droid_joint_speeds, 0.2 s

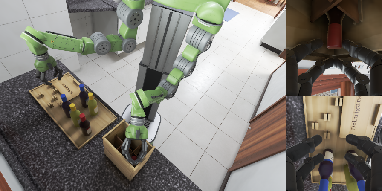R joints 36 4 83 28 115 154 -85, 463 -479 204, 0 0 -100, -96 28 0, 38, tips 19 -27 146, 18 27 147, -18 27 147, -18 -27 147. L joints -21 18 19 88 118 101 93, 685 106 209, 71 28 -64, -37 93 -1, 30, tips 19 19 146, 18 -26 147, -18 -6 145, -18 4 145. Torso joints 840. Base. Camera 890 113 874, -63 -11 -77, -34 93 15

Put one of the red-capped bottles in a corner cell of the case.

[0.00, 0.00, 0.00, 0.00, 0.00, 0.00, 0.00, 0.70, 0.000, 0.000, 0.000, 0.000, 0.000, 0.000, 0.000, 0.000, 0.000, 0.000, 0.000, 0.000, 0.00, 0.01, 0.07, 0.02, -0.05, 0.11, -0.10, 0.77, 0.000, 0.000, 0.000, 0.000, 0.000, 0.000, 0.000, 0.000, 0.000, 0.000, 0.000, 0.000, 0.000, 0.000, 0.000, 0.00]
